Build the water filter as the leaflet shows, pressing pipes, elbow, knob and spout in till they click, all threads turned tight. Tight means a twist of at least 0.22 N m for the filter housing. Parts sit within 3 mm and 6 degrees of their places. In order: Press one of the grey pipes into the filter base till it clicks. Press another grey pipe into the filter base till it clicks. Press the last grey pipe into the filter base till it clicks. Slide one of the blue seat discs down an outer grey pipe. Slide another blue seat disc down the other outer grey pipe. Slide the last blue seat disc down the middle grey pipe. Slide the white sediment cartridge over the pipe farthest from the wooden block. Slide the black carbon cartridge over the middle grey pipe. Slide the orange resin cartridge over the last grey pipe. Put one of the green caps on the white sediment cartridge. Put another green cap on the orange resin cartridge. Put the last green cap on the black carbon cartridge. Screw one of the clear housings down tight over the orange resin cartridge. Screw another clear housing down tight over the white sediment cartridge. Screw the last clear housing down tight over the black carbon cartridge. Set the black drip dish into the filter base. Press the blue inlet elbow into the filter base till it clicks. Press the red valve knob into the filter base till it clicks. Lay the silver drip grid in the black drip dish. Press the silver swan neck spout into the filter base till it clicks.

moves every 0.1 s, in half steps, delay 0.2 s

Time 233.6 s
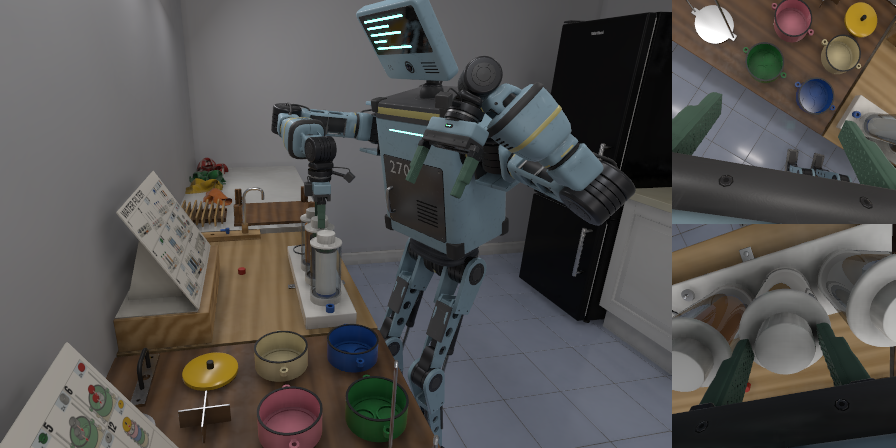C520 R490611549500600501535501406060e459544618 L546557448463590477446499584110e624557448

R499498498500390500500
R499500498500392500500
R500500500500392500500
R500500500500392500500
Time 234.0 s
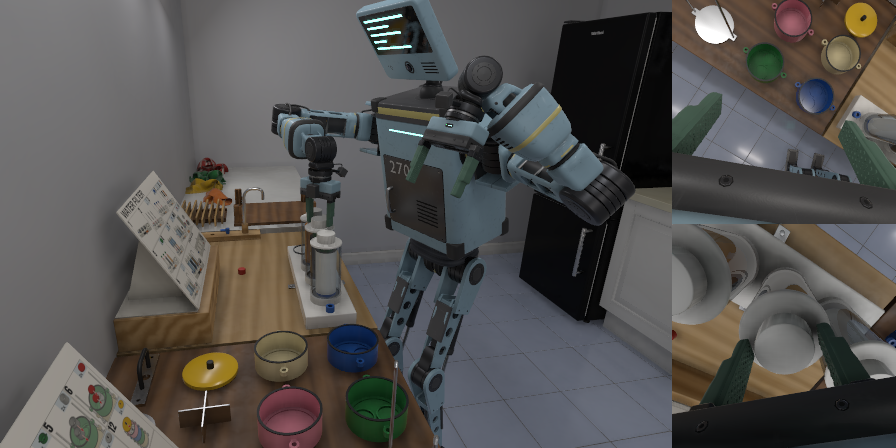C520 R490611549500600501587500451060e459544618 L546557448463590477446499584110e624557448

R500500500500394500500e499498503
R500500500500394500500
R502500499500392500500
R502500499500392500500
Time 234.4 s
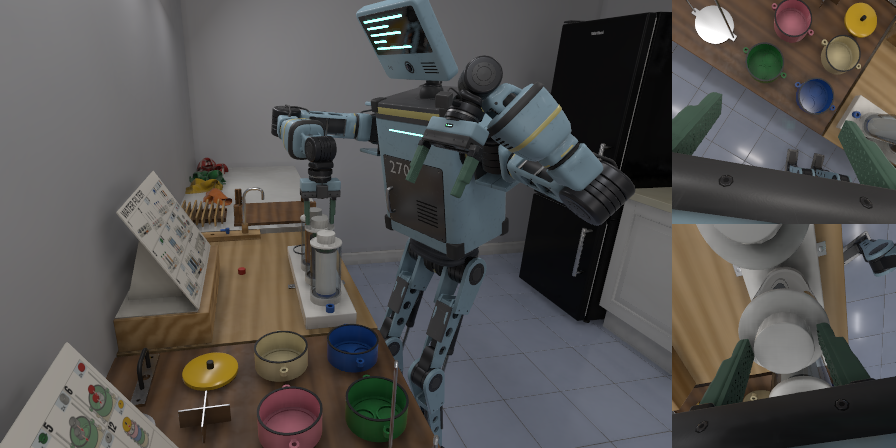C520 R490611549500600500592500539060e459545619 L546557448463590477446499584110e623557448

R500500500500392500500
R500500500500392500500e501500502
R501500502502392499500
R500500500502394499500
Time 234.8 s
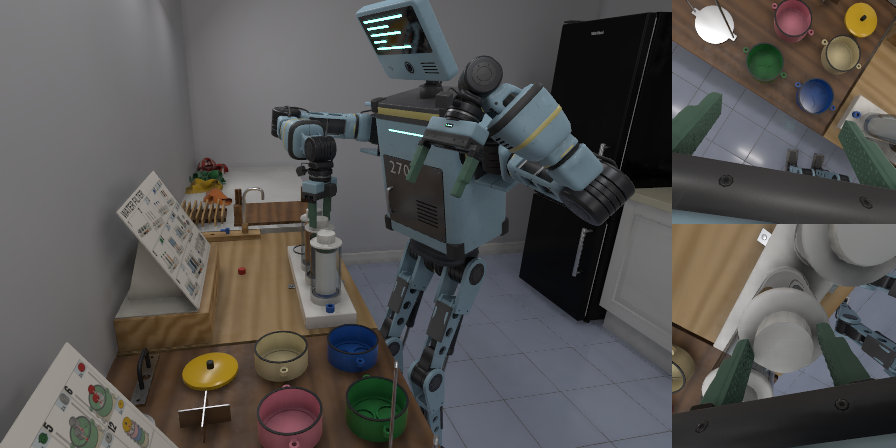C520 R490611549501600499535500594060e458546619 L546557448463590477446499584110e624557448

R500502500500392500500
R500500500500392500500
R500500500500392500500e499498498
R500500500500392500500
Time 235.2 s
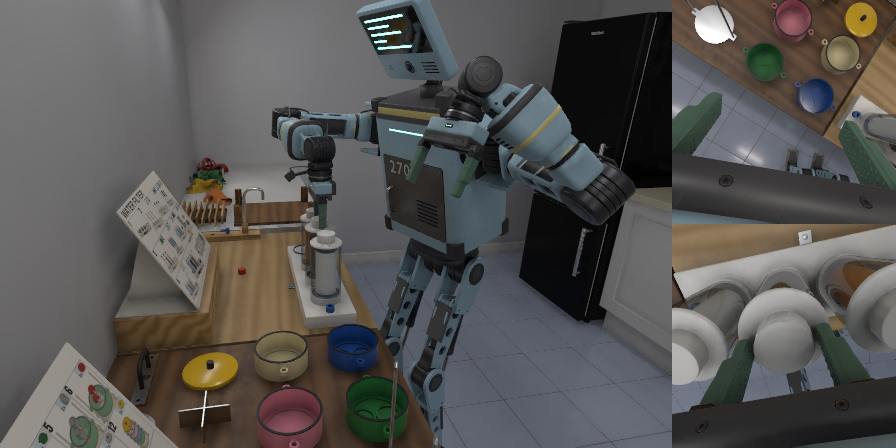C520 R490611549502600500457501590060e459547619 L546557448463590477446499584110e624557448

R500500500500394500500
R500498500500404500500
R500500500502424499482
R500500500500486500500
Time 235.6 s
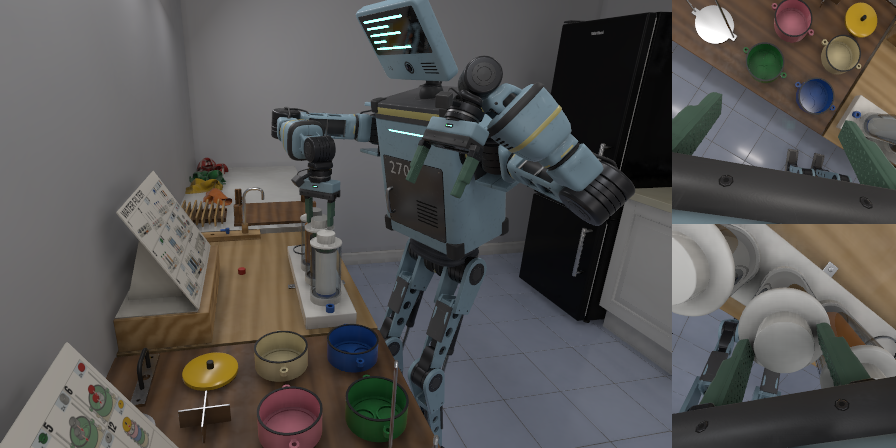C520 R490611549502600501409501542060e458547619 L546557448463590477446499584110e623557448

R500500500500548500500e501494502
R501500502500586500500
R501500502500602500500
R500500500500608500500
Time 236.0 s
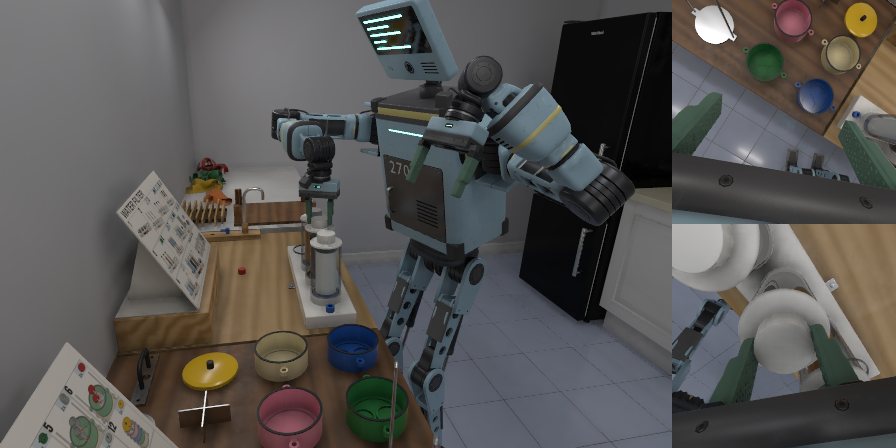C520 R490611549502600501407501536049e459547619 L546556448463590477446499584110e624557448

R500500500500608500504e500494500
R500500500500608500500
R500500500500608500500
R500500500500606500500
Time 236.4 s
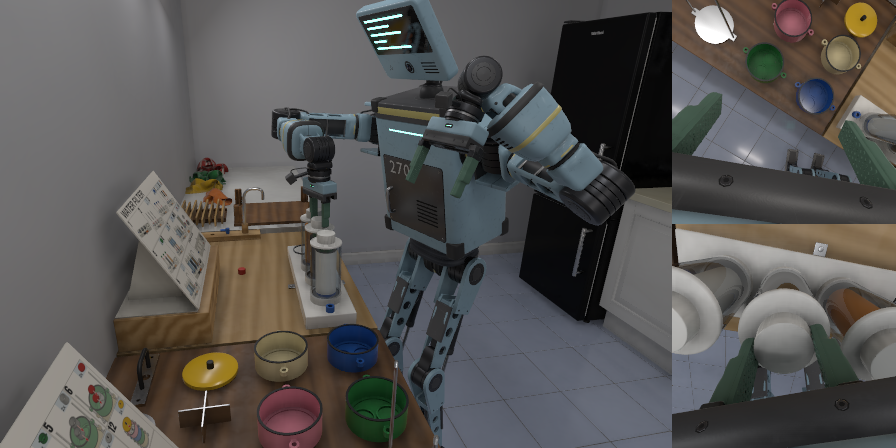C520 R490611549502600500452501588049e458547619 L546557448463590477446499584110e624557448

R500500500500608500500e500494500
R500500500500608500500
R500500500500608500500
R500500500500608500500
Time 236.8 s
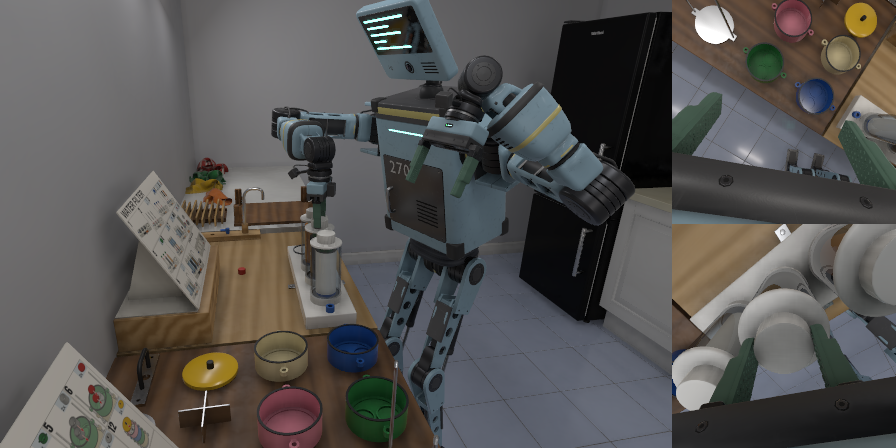C520 R490611549501600500530500595049e458546619 L546557448463590477446499584110e624557448

R500500500500606500500e501492497
R500500500500608500500
R500500500500610500500
R500500500501608502500
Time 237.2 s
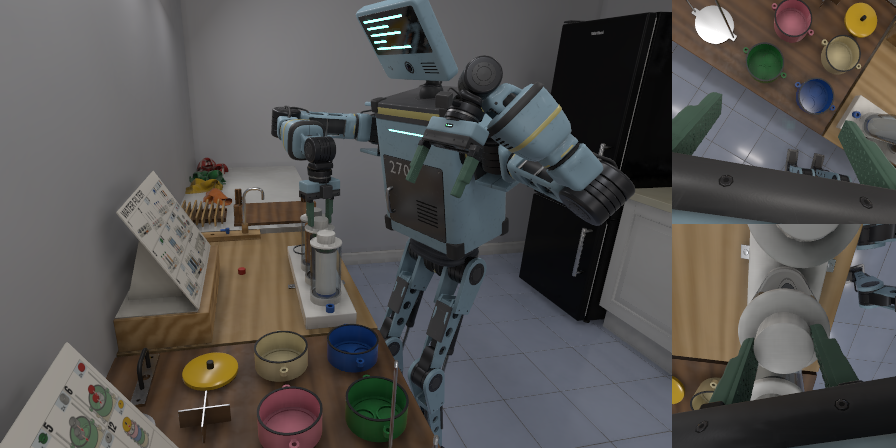C520 R490611549501600500593500536049e459545619 L546557448463590477446499584110e623557448

R500500500501608502500
R500500500501608502500e503492496
R500500500501608502500
R500502500501608502500
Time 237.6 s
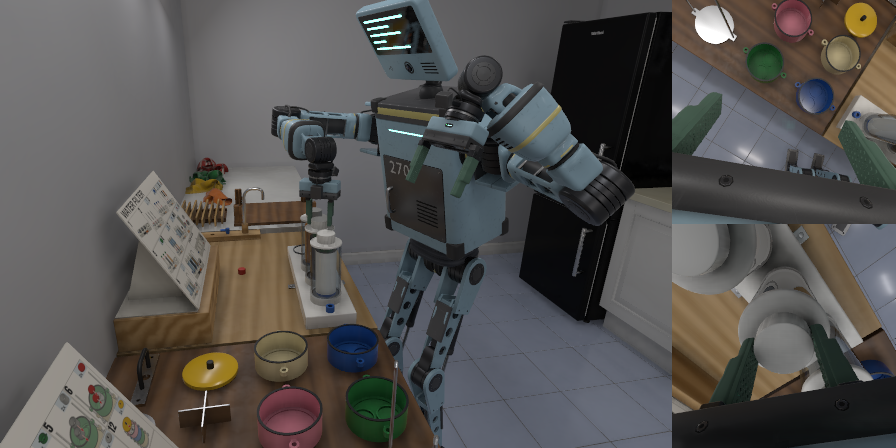C520 R490611549500600500590500457049e459545618 L546557448463590477446499584110e623557448

R500502500501608502500e500494496
R501502502500608500500
R501502502500608500500
R501502502500608500500
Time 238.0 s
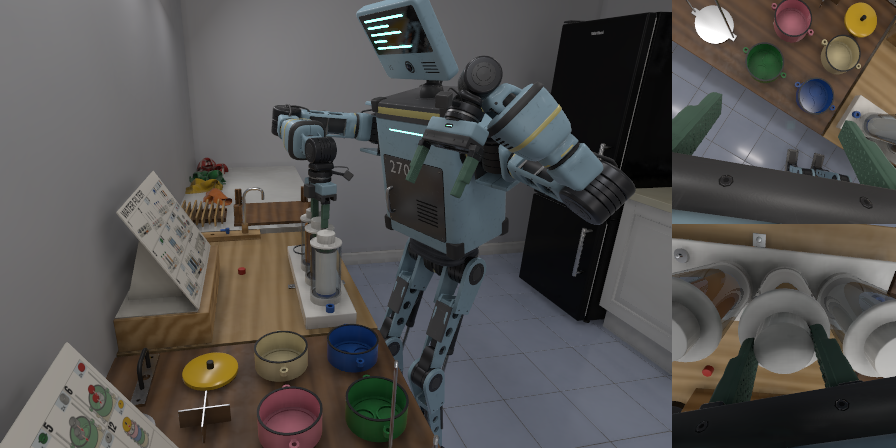C520 R490612549500600501532501405049e459544618 L546557448463590477446499584110e624557448

R501502502500608500500e501492497
R501502502500596500500
R501502502500580500500
R501500502500548500500
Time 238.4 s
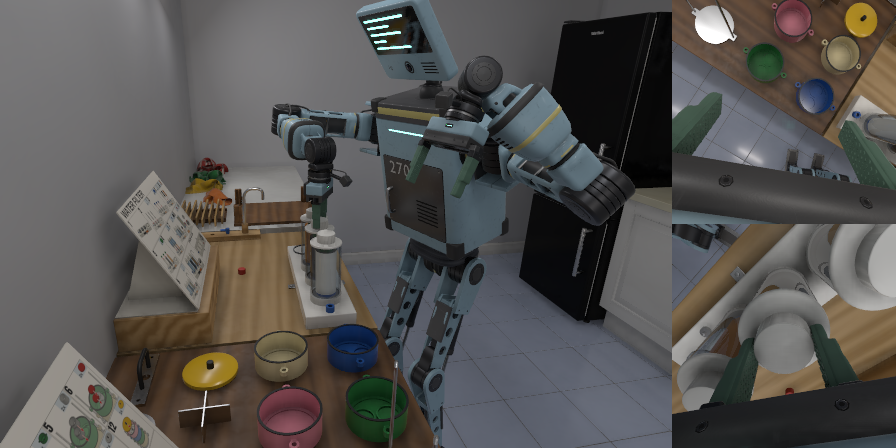C520 R490612549501600501463502407049e459543618 L546557448463590477446499584110e624557448

R501500502500518500500
hold
hold
R501500502500466500511
